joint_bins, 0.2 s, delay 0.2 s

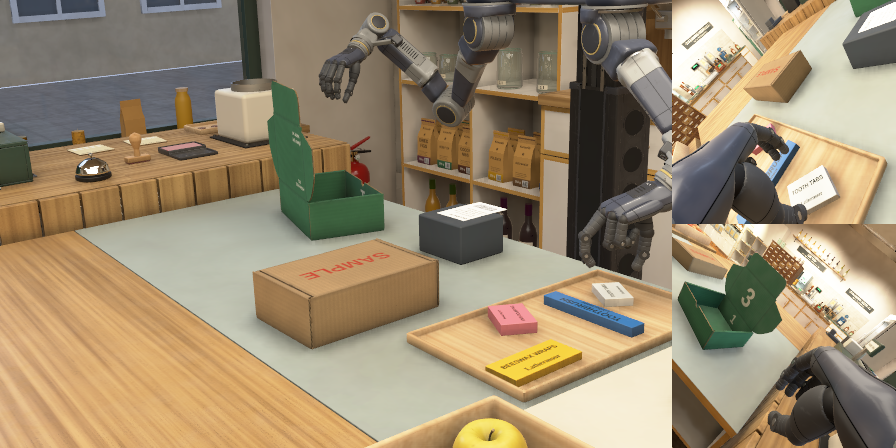R joints 96 47 -39 100 88 -96 -42, 372 -451 1014, 31 14 -94, 85 40 34, 26, tips 15 27 124, 21 67 125, 4 67 126, -12 68 121, -27 70 109. L joints 82 56 -41 53 79 -84 -72, 430 592 871, 16 -7 -98, -90 40 -18, 64, tips 15 -7 124, 23 -86 125, 6 -86 125, -10 -40 66, -21 -39 59. Torso joints 553. Base. Camera 1386 1565 1338, -42 -86 -28, -89 45 -5

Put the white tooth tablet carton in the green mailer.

128 128 128 128 128 128 128 68 128 128 128 128 128 128 128 128 128 128 128 128 128 128 128 123 126 122 121 119 134 126 163 128 128 128 128 128 128 128 128 128 128 128 128 128 128 128 128 128 128 128
